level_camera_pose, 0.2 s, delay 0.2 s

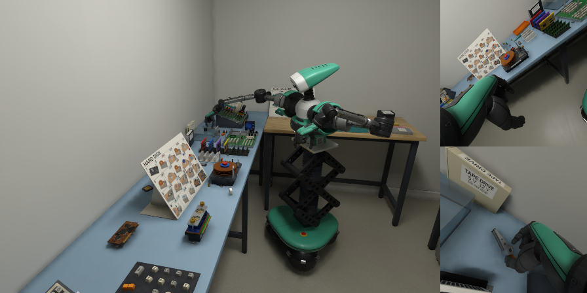R -105 720 2314, 0 100 0, -92 0 40, 19, tips 15 23 124, 15 70 125, 6 44 75, -10 40 66, -22 39 59. L 413 540 1337, 1 100 0, 97 0 -23, 39, tips 15 -10 124, 15 -83 126, 6 -44 74, -10 -40 66, -21 -39 59. Base. Camera 762, -1 37 93, 100 2 0
R474680829500600500408500540019t500500500i500500500m500500500r500500500l500500500 L603635584501600500597500477039t500500500i500500500m500500500r500500500l500500500 B500500500

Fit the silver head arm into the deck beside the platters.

R474681829500600500408500540017t500503500i500497500 L603635584501600500597500478039i500499500m500500499r500500499l500500499
